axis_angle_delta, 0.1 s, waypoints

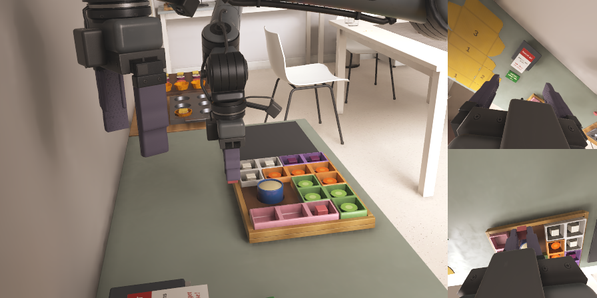R 167 -100 99, 0 0 -100, -29 -96 0, 20. L 394 187 337, 5 4 -100, 22 -98 -3, 94. Base. Camera 462 658 517, -32 -86 -41, -93 37 -7

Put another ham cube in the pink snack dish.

right position: -2.5 8.0 -0.7; rotation: 0.13 0.19 -0.97 2.1; gripper: 1.9
left position: -0.1 0.0 -0.1
base: 0.1 0.0 0.0
